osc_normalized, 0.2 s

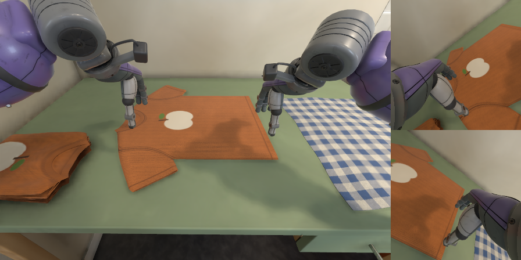R 587 -182 875, 0 0 -100, 100 -1 0, 84, tips 15 -1 125, 21 96 126, 4 99 125, -12 97 122. L 576 138 908, 0 0 -100, -100 1 0, 84, tips 15 1 125, 21 -96 126, 4 -99 125, -12 -97 122. Base. Head 0 39. Camera 219 0 1135, 78 0 -63, 0 -100 0

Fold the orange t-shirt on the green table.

[0.005, 0.003, -0.050, 0.006, 0.000, 0.000, -0.65, 0.000, 0.016, 0.001, 0.000, -0.018, 0.001, 0.000, -0.014, 0.000, 0.000, -0.009, 0.000, 0.035, 0.095, -0.097, 0.000, 0.000, 0.000, -0.65, 0.000, -0.018, 0.002, 0.000, 0.014, -0.006, 0.000, 0.014, 0.000, 0.000, 0.010, 0.000, 0.000, 0.000, 0.000, 0.000, 0.000]
